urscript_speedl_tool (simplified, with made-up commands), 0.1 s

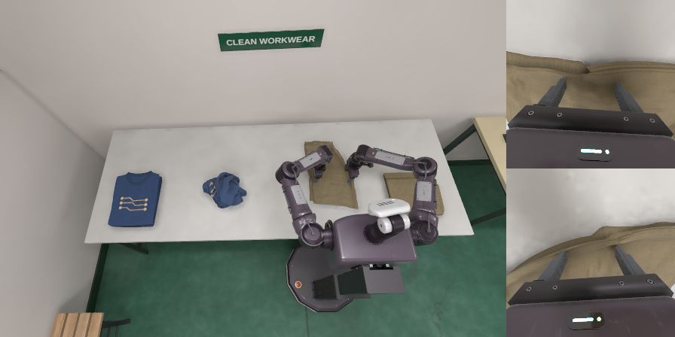R 526 1519 686, -1 100 0, -1 0 -100, 85. L 322 1519 688, 1 100 0, 1 0 100, 84. Base. Camera 1554, -4 90 44, 100 4 0

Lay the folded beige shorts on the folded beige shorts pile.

right: speedl(in_tool([-0.008, 0.003, 0.029, 0.02, 0.03, -0.01]), a=5)
right: rq_move(58)
left: speedl(in_tool([-0.001, 0.005, 0.034, 0.01, 0.04, 0.04]), a=5)
left: rq_move(61)
set_base([0.000, 0.000, 0.00])
